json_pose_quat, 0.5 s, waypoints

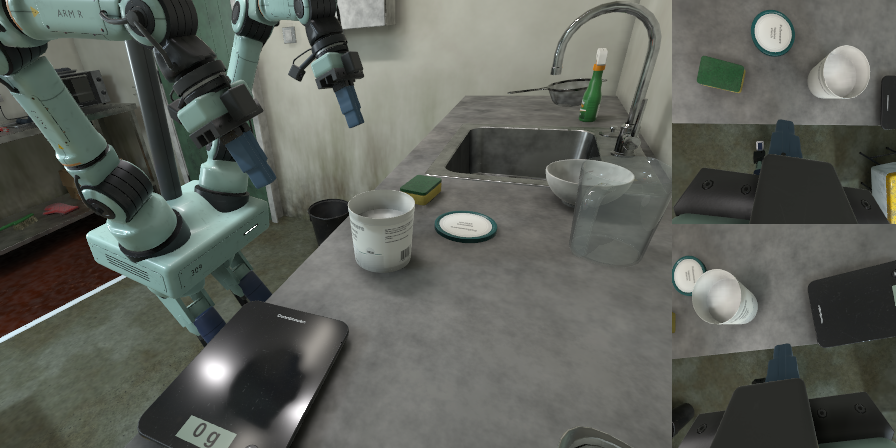R 387 -218 1105, 40 10 -91, 5 -100 -8, 0. L 397 69 1114, 38 -16 -91, -14 -98 11, 0. Camera 713 -594 1284, -44 76 -48, 89 46 -9
{"right": {"position": [0.387, -0.218, 1.105], "rotation": [0.046, -0.977, -0.016, -0.206], "gripper": 0.000}, "left": {"position": [0.397, 0.069, 1.114], "rotation": [0.070, 0.976, -0.055, 0.198], "gripper": 0.000}}

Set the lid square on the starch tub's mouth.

{"right": {"position": [0.444, -0.166, 0.997], "rotation": [0.115, -0.854, -0.038, -0.507]}, "left": {"position": [0.465, 0.021, 0.998], "rotation": [0.174, 0.845, -0.132, 0.489]}}
